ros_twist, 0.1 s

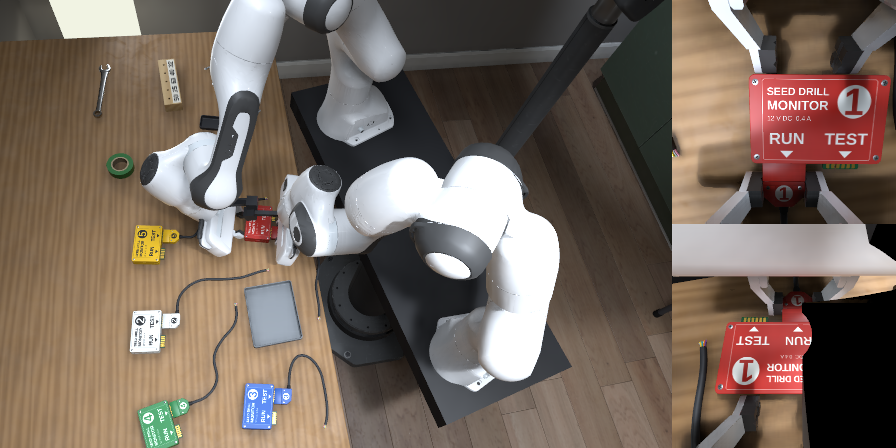R 449 -107 18, -58 26 -77, 41 91 0, 40. L 366 -53 17, 25 -11 -96, -40 -91 0, 31. Camera 624 466 1254, -28 -36 -89, -91 39 14

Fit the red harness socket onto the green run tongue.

right_twist: {linear: {x: 0.029, y: -0.007, z: 0.008}, angular: {x: 0.00, y: 0.00, z: 0.00}}
right_gripper: {position: 0.040}
left_twist: {linear: {x: -0.027, y: 0.006, z: 0.000}, angular: {x: 0.00, y: 0.00, z: 0.00}}
left_gripper: {position: 0.000}
